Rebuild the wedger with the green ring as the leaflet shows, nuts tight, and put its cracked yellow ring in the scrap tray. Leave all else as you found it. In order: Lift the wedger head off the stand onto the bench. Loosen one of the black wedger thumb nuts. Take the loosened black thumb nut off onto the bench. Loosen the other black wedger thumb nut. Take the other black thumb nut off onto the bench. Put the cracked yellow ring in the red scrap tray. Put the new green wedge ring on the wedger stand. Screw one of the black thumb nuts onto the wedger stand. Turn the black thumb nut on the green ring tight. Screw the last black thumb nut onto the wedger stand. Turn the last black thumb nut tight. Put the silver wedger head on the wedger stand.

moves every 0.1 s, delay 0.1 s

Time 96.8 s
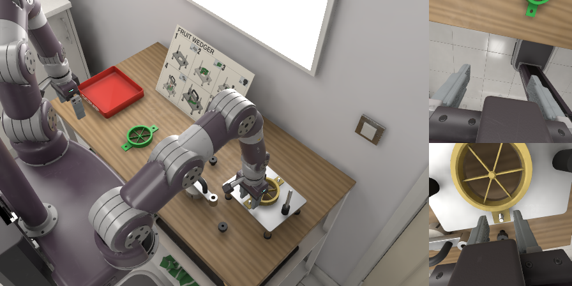C551 R527784420500600500564500423041e508662402 L381745487500600500569500428094e383623461

R499509499
R499503499
hold
R500499499500500500460
R500499499
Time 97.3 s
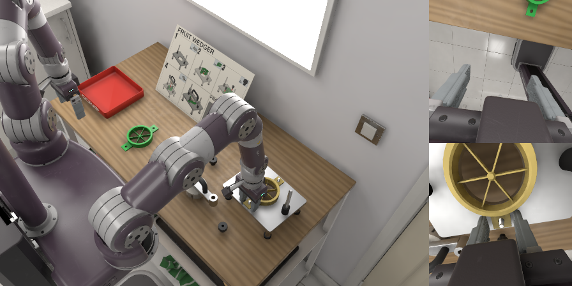C551 R527787419500600500564499423041e509664403 L381745487500600500569500428094e383623461

hold
hold
hold
hold
hold
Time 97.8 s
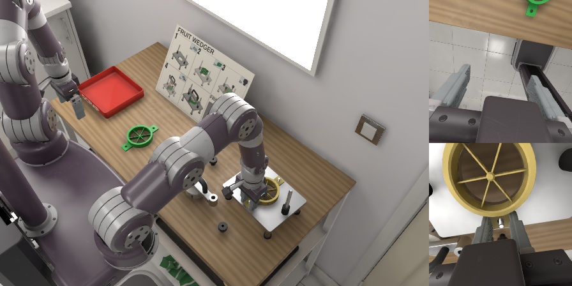C551 R527787419500600500564499423029e509664403 L381745487500600500569500428094e383623461

hold
R500489499
R499479498
R493472497
R484472494
